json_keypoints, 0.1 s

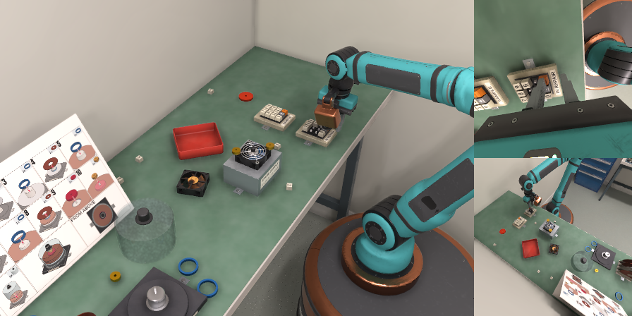R 336 -51 849, 3 0 -100, -99 -16 -3, 30. Base. Camera -305 1113 1817, 51 -57 -65, -75 -67 -1
{"arm": {"points": [332.4, -51.5, 968.9, 360.5, -46.9, 849.7, 310.9, -55.1, 848.3]}, "base": [0.0, 0.0, 0.000]}

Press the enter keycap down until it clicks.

{"arm": {"points": [334.5, -35.9, 985.2, 358.3, -29.8, 865.1, 309.7, -41.9, 865.3]}, "base": [0.2, -0.1, 0.000]}
